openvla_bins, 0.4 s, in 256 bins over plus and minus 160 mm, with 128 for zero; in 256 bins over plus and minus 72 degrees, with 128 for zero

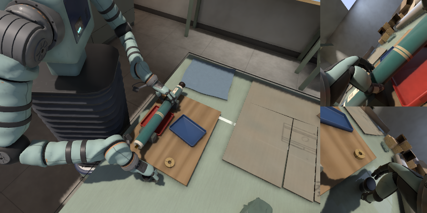R -51 263 708, -3 63 78, 94 28 -20, 50, tips 13 8 104, 18 70 105, 3 70 105. L 38 -19 893, 34 73 59, -80 -11 59, 39, tips 12 -13 104, 17 -64 105, 3 -65 105. Base. Camera 753, 3 -63 -78

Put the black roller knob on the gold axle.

128 130 130 128 128 128 75 128 137 128 128 120 128 128 121 128 128 128 128 128 128 128 76 128 128 128 128 128 128 128 128 128 128 128 128
